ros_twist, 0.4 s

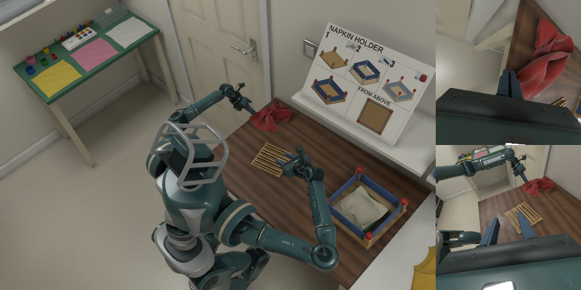R 401 -124 999, 17 86 -47, 98 -19 1, 40. L 643 312 772, 38 -44 -82, 0 -88 47, 3. Base. Camera -320 -785 2369, 34 53 -78, 73 -67 -14

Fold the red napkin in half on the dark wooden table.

right_twist: {linear: {x: 0.000, y: 0.000, z: 0.000}, angular: {x: 0.00, y: 0.00, z: 0.00}}
right_gripper: {position: 0.040}
left_twist: {linear: {x: -0.003, y: -0.003, z: 0.006}, angular: {x: 0.01, y: 0.00, z: 0.01}}
left_gripper: {position: 0.005}
cmd_vel: {linear: {x: 0.000, y: 0.000}, angular: {z: 0.000}}
